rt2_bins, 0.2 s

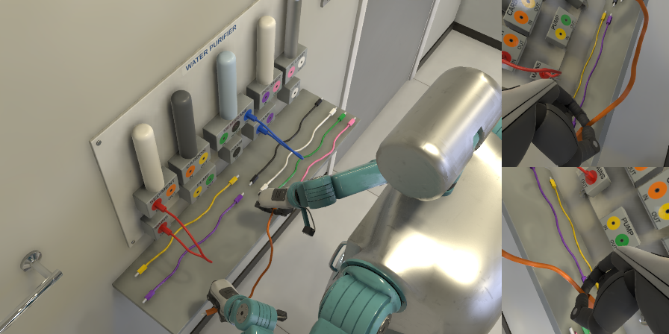R 385 -49 979, 14 -19 -97, 93 36 7, 0, tips 18 35 107, 19 51 108, 7 45 63. L 332 250 973, 21 23 -95, -89 46 -9, 0, tips 18 -36 106, 19 -51 108, 6 -45 62. Base. Camera -44 611 2273, 35 -47 -81, -80 -61 0

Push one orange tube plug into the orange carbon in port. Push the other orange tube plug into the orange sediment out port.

0 126 126 156 130 125 155 255 128 128 128 128 129 129 128 128 128 125 110 151 137 135 103 255 128 128 128 128 128 128 128 128 128 128 128 128
